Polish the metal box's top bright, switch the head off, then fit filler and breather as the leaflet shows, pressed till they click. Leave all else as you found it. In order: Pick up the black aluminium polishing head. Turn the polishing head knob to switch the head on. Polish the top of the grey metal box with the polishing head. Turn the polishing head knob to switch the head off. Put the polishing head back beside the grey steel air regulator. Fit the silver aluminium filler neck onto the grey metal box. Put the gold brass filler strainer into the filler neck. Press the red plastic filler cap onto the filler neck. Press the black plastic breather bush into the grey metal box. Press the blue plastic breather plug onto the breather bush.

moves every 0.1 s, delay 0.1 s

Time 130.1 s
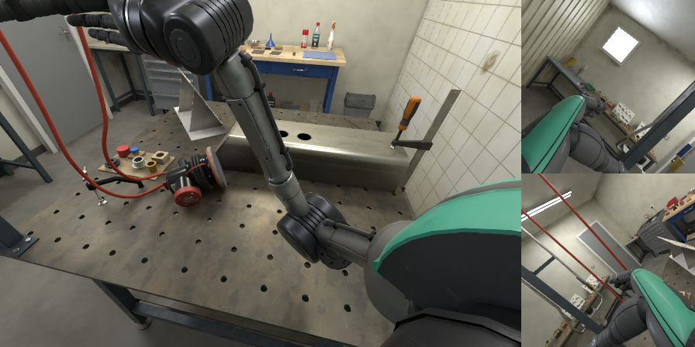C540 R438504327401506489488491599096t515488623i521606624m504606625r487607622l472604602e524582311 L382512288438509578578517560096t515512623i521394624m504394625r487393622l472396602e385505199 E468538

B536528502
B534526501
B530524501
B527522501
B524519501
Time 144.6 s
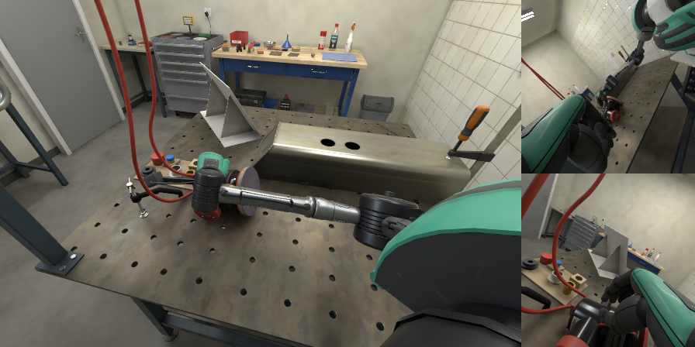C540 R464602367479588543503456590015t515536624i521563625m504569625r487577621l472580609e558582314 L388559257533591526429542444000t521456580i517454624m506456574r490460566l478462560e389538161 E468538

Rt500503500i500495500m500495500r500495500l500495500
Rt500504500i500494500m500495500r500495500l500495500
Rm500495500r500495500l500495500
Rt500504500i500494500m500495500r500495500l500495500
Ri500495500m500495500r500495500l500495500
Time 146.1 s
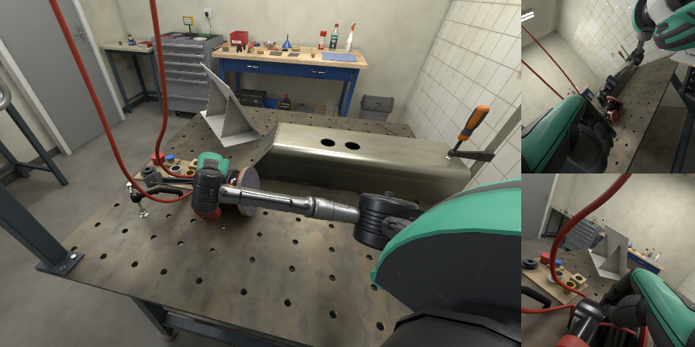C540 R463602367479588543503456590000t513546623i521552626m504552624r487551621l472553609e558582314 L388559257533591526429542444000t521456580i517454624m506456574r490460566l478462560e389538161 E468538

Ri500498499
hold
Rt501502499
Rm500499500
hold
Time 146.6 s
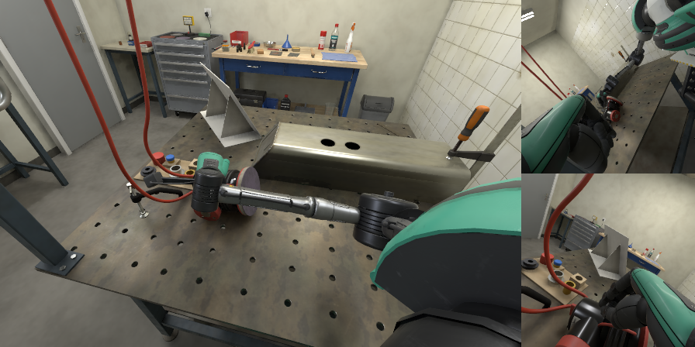C540 R463602367479588543503456590000t514544623i522552626m503554625r487551621l473553609e558582314 L388559257533591526429542444000t521456580i517454624m506456574r490460566l478462560e389538161 E468538

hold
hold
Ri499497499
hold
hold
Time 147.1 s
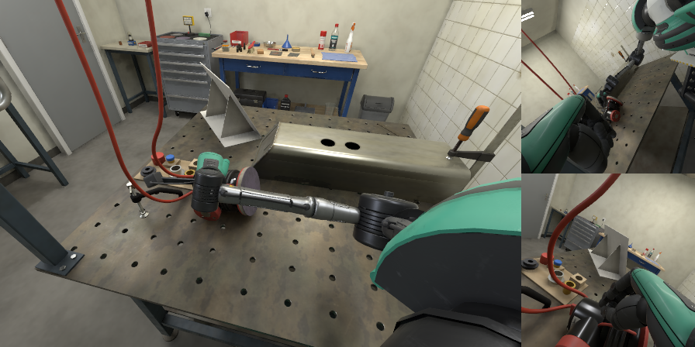C540 R463602367479588543503456590000t514543623i522552626m503553625r487551621l473553609e558582314 L388559257533591526429542444000t521456580i517454624m506456574r490460566l478462560e389538161 E468538

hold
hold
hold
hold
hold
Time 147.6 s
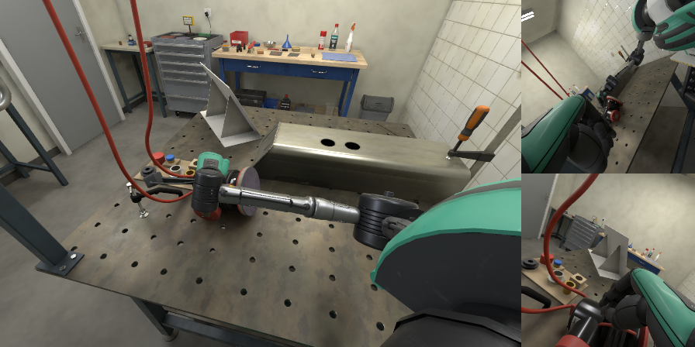C540 R463602367479588543503456590000t514543623i522552626m503553625r487551621l473553609e558582314 L388559257533591526429542444000t521456580i517454624m506456574r490460566l478462560e389538161 E468538

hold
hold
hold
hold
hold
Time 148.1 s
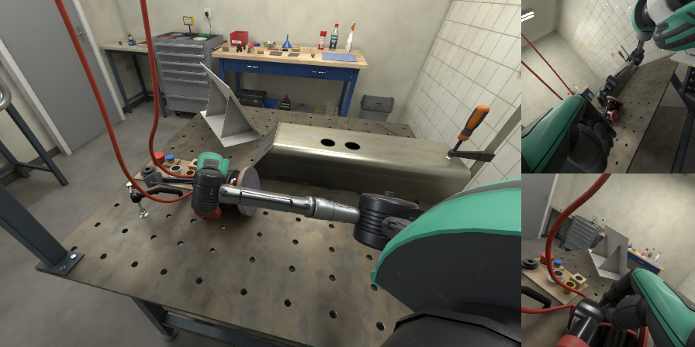C540 R463602367479588543503456590000t514543623i522552626m503553625r487551621l473553609e558582314 L388559257533591526429542444000t521456580i517454624m506456574r490460566l478462560e389538161 E468538

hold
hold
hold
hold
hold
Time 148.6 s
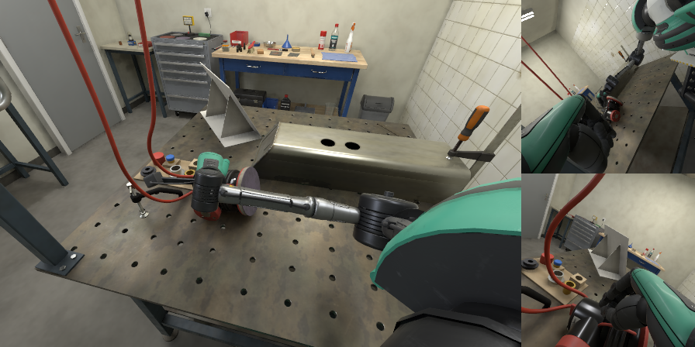C540 R463602367479588543503456590000t514543623i522552626m503553625r487551621l473553609e558582314 L388559257533591526429542444000t521456580i517454624m506456574r490460566l478462560e389538161 E468538

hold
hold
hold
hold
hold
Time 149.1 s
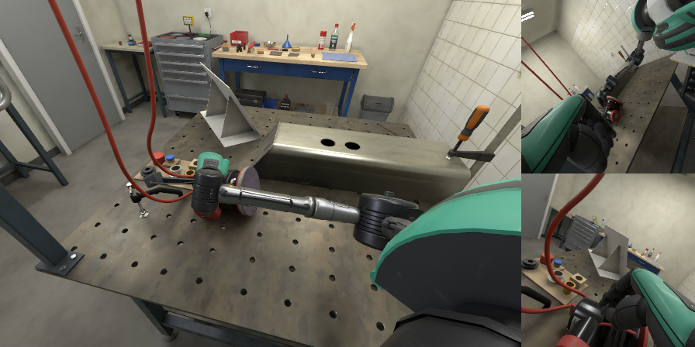C540 R463602367479588543503456590000t514543623i522552626m503553625r487551621l473553609e558582314 L388559257533591526429542444000t521456580i517454624m506456574r490460566l478462560e389538161 E468538

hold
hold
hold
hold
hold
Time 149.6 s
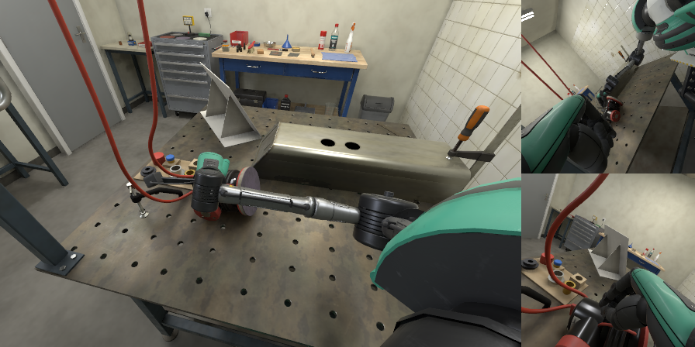C540 R463602367479588543503456590000t514543623i522552626m503553625r487551621l473553609e558582314 L388559257533591526429542444000t521456580i517454624m506456574r490460566l478462560e389538161 E468538

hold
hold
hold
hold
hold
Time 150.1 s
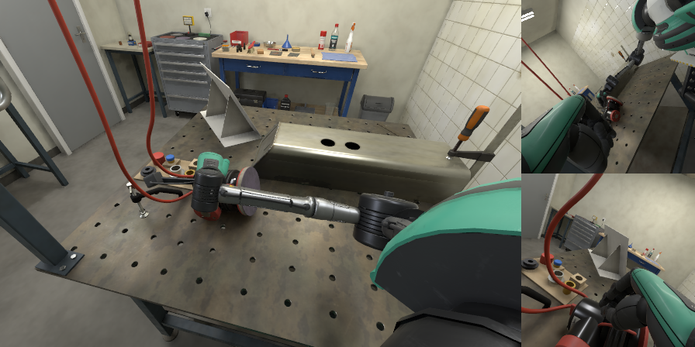C540 R463602367479588543503456590000t514543623i522552626m503553625r487551621l473553609e558582314 L388559257533591526429542444000t521456580i517454624m506456574r490460566l478462560e389538161 E468538

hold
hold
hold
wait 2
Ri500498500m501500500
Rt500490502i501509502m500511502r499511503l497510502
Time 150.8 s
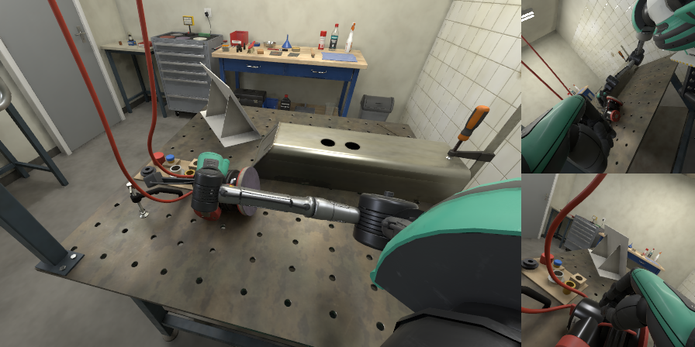C540 R463602367479588543503456590000t514543623i522552626m503553625r487551621l473553609e558582314 L388559257533591526429542444000t521456580i517454624m506456574r490460566l478462560e389538161 E468538

Rt499472504i503533503m500529504r499532505l496531501
Rt501450500i501548499m500548500r499545502l499543495
Rt502460498i499539497m500537498r501541497
Rt501474496r502525495l501517494
Rt500487497i499511496m500509498r501510497l502510495
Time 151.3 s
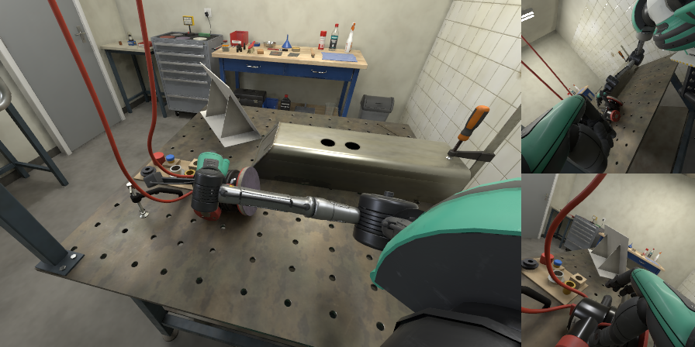C540 R463602367479588543503456590087t515496625i522596627m504600627r487601624l470597606e558582314 L388559257533591526429542444000t521456580i517454624m506456574r490460566l478462560e389538160 E468538

Rt500494499i499509497r500503499
hold
hold
R499504485500504494500
R499508469500509487500
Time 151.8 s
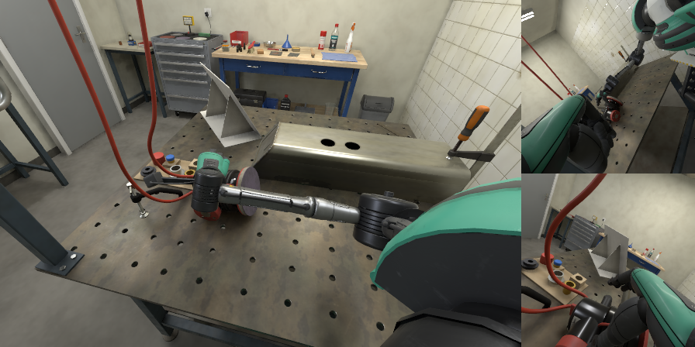C540 R464602367480588543503456590096t515488623i521602625m504606625r487606622l472604602e558582314 L388559257533591526429542444000t521456580i517454624m506456574r490460566l478462560e389538160 E468538

R497509462501511484500
R497510462501511483500
R498510463500511483500
R497510463500510484500e463524472
R498513466501510485500e464540445
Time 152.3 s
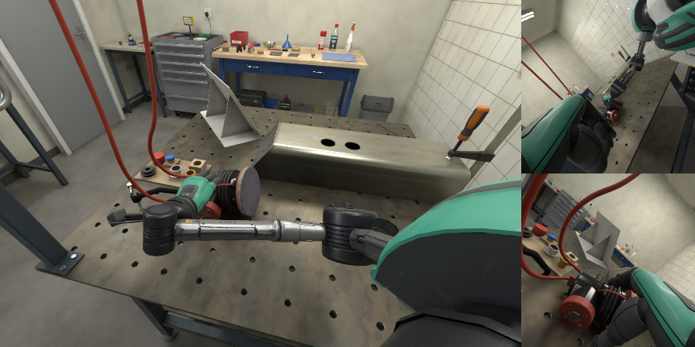C540 R464607348514588545508454588096t515488623i521602625m504606625r487606622l472604602e542587310 L388559257533591526429542444000t521456580i517454624m506456574r490460566l478462560e389538161 E468538

R502519469500511485500e469541433
R510528485500508488500e487527449
R515535505500504493500e506514475
R516531518e513505494
R513522521
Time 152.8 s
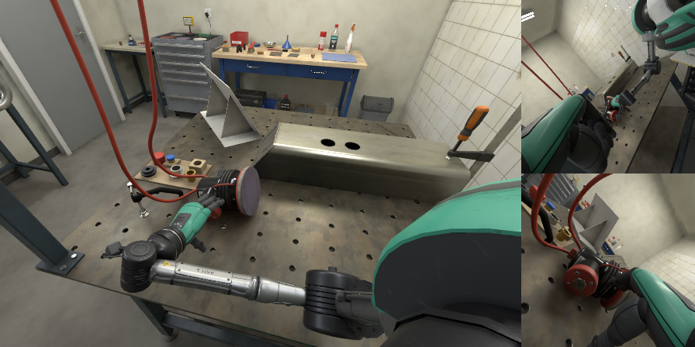C540 R468620341536584541510453587096t515488623i521602625m504607625r487606622l472604602e532602287 L388559257533590526429543444000t521456580i517454624m506456574r490460566l478462560e390538161 E468538

R511512516500497500500
R511505510500493500500
R512500506501491501500
R512499506501490501500
R513500507500490500500
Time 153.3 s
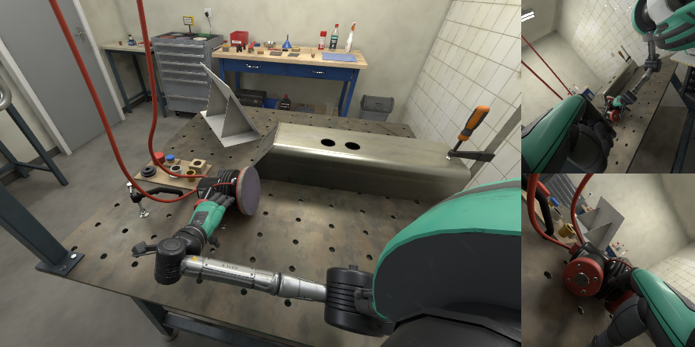C540 R474625347531584545502452588096t515488623i521602625m504605625r487606622l472604602e542603288 L388559257533590526429543444000t521456580i517454624m506456574r490460566l478462560e389538161 E468538

R514501509499490500500
R514502509499489500500m500505500
R514501509500488500500m500506500
R513501509500488500500m501507500
R513500510499489500500m501508499
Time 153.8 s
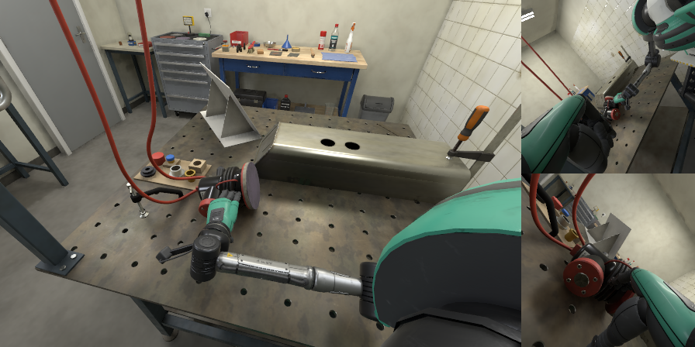C540 R480625351521583551484452586096t515488623i521602625m504602626r487606622l472604602e557601290 L388559257533590526429543444000t521456580i517454624m506456574r490460566l478462560e389538161 E468538

R512500510499489500500m501508499e530486509
R511499509500489500500m500508498
R506491499500493500500m500509498
R500479486
R494467478501502497500m500503500
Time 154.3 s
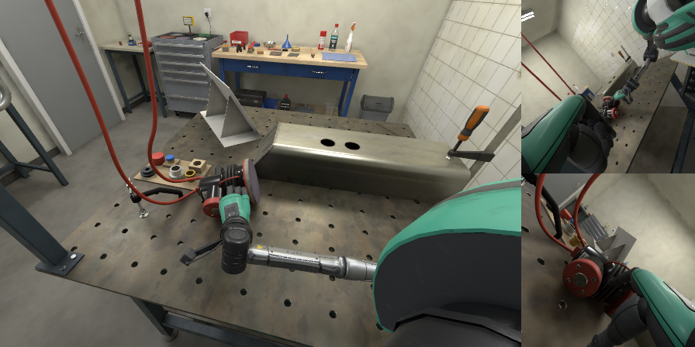C540 R484622352513583554470452582096t515488623i521602625m504610624r487606622l472604602e571595293 L388559257533591526429542444000t521456580i517454624m506456574r490460566l478462560e389538160 E468538

R488460477502504492500m500496501
R475469494503506490500m500495501
R461485513504506489500
R453496526504506489500m500498500e435498515
R452500531504506490500e437491514
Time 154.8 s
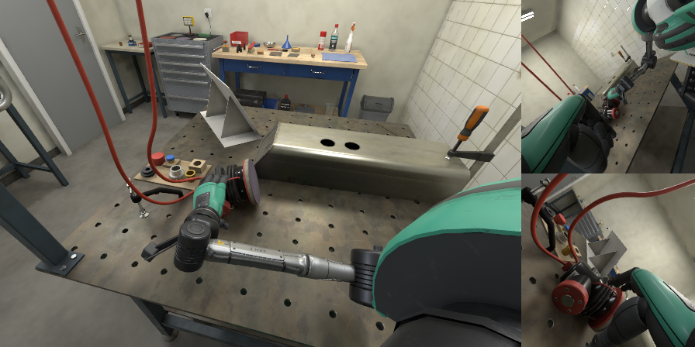C540 R473608350530578556470452582096t515488623i521602625m504607625r487606622l472604602e554599296 L388559257533591526429542444000t521456580i517454624m506456574r490460566l478462560e389538161 E468538

R453502532504505491500e439484514
R454503531504505491500e440478511
R458503528503504492500
R464502524502503494500
R478502514502502497500
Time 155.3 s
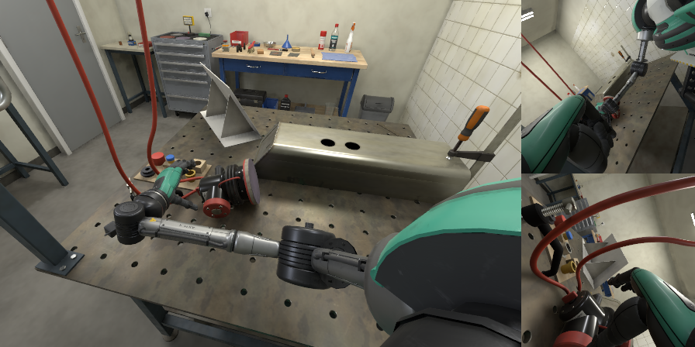C540 R450609366548567556470453583096t515488623i521602625m504606625r487606622l472604602e521590301 L388559257533591526429542444000t521456580i517454624m506456574r490460566l478462560e389538161 E468538

R492500506501500499500
R500500501
hold
hold
hold
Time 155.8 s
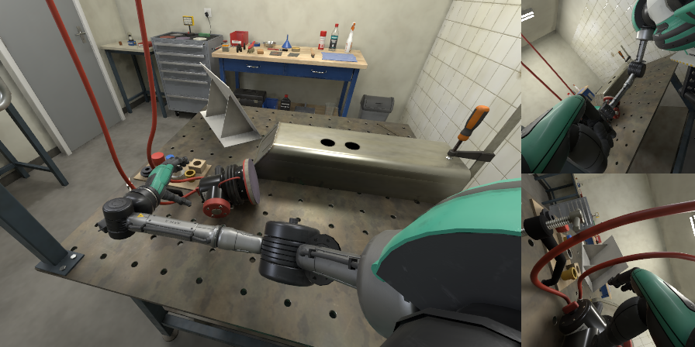C540 R446609368550566556469453583096t515488623i521602625m504606625r487606622l472604602e513586301 L388559257533591526429542444000t521456580i517454624m506456574r490460566l478462560e389538161 E468538

R504510508500504501500
R508519516500508502500
R510523520500509502500
R510523519500508502500e487487503
R512523518501506501500e491486508
